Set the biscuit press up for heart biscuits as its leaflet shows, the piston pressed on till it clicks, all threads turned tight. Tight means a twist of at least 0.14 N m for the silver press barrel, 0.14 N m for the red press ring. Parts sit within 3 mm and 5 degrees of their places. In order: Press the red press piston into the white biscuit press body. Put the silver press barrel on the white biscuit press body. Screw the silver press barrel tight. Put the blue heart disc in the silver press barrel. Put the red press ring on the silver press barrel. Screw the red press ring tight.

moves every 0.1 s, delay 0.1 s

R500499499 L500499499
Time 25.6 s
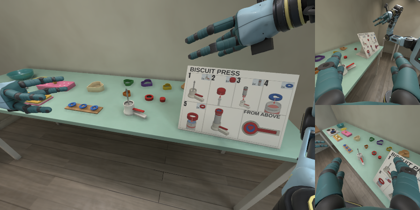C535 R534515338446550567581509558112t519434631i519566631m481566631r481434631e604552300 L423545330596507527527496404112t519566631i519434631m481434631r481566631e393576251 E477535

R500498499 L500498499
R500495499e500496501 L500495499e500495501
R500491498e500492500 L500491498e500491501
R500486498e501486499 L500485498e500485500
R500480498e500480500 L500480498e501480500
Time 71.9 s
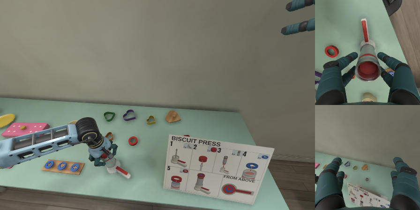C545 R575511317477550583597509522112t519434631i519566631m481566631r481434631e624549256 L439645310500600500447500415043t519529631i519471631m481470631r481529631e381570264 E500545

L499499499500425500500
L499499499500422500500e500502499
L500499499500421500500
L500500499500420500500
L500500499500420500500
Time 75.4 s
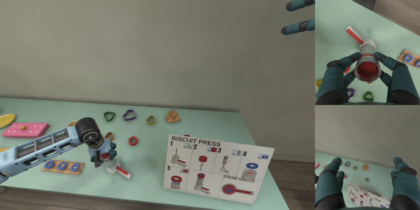C545 R575511317477550583597509522112t519434631i519566631m481566631r481434631e624549256 L440645310500600500404500470026t520521630i519479631m481479630r481521630e383579259 E500545

L500501499500524500500
L500503498500548500500
L500504498500567500500
L499505498500577500500
L499506498500581500500
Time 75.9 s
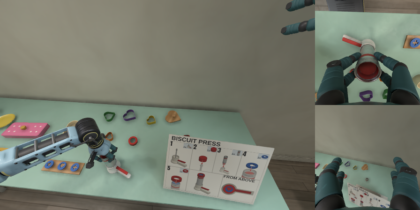C545 R575511317477550583597509522112t519434631i519566631m481566631r481434631e624549256 L439645310500600501404500528026t520521630i519479630m481480630r481521630e382578260 E500545

L499506498500582500500
L499505499500582500500
L498505499500583500500
L498505499500583500500
L498505499500583500500
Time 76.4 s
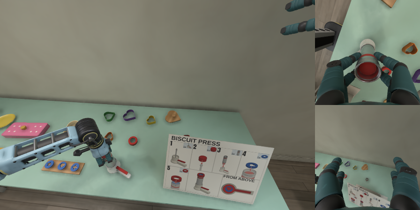C545 R575511318477550583597509522112t519434631i519566631m481566631r481434631e624549256 L439646310500600501480500598026t520521630i519479630m481480630r481521630e382576261 E500545

L498505499500583500500
L498505499500583500500e500493505
L498505500500583500500
L498505500500583500500
L498505500500582500500
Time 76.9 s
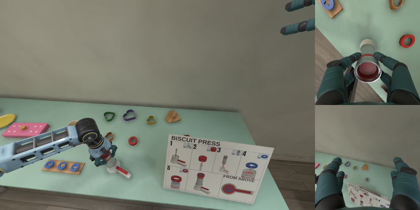C545 R575511318477550583597509522112t519434631i519566631m481566631r481434631e624549256 L439646310500600500578500563026t520521630i519479630m481480630r481521630e381574263 E500545

L498505500500582500500
L499505500500583500500
L499505500500583500500
L499505500500583500500
L499505500500583500500
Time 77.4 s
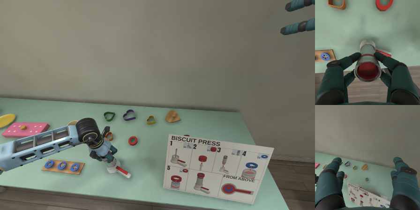C545 R575511318477550583597509522112t519434631i519566631m481566631r481434631e624549256 L439646310500600500595500470026t520521630i519479630m481480630r481521630e381573263 E500545

L500505500500583500500
L500505500500583500500
L500505500500583500500
L500505500499583500500e501495505
L500505500499582500500e501495505
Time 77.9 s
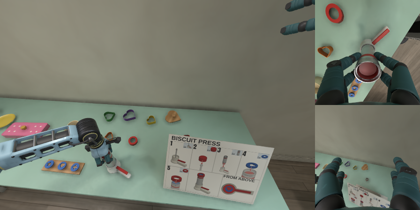C545 R575511318477550583597509522112t519434631i519566631m481566631r481434631e624549256 L439646311500600501517501401026t520521630i519479630m481480630r481521630e382571264 E500545

L500505500499578500500t499483494i501528488m501527488r501473488e501495505
L500502499500558500500t499494498i500510497m500509497r500490497
L500499499500535500500t500501500i500499500m500499500r500501500
Lt500503500i500497500m500497500r500503500
L499499499500502500500t500504500i500495500m500495500r500504500
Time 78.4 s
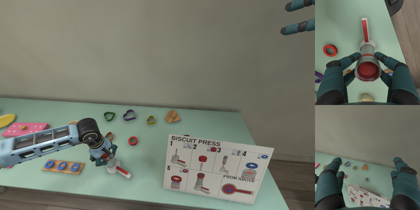C545 R575511318477550583597509522112t519434631i519566631m481566631r481434631e624549256 L439646310500600500439500421031t520524630i519477630m481478630r481524630e382569265 E500545

L499499498500479500500t499506500i500494500m500493500r500505500
L499499498500455500500t499506501i500494501m500492501r500505501
L500499499500436500500t499503501m500496501r500503501
L500500499500426500500t499501501i500499501
L500500499500422500500
